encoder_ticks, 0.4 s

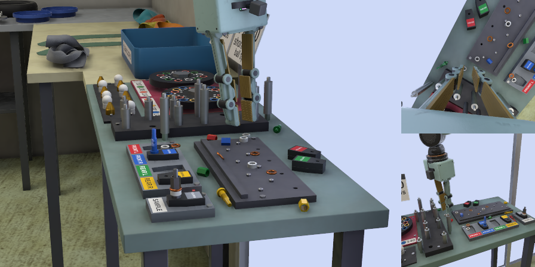R joints 34 55 64 -8 62 -52, 829 -581 859, -8 -9 -99, -39 92 -5, 29. Torso joints 18. Camera -410 -229 1208, 93 -20 -29, -21 -98 0
2431,2675,2772,1959,2758,1451,29,18

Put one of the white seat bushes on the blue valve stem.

2464,2691,2753,2052,2746,1399,29,18
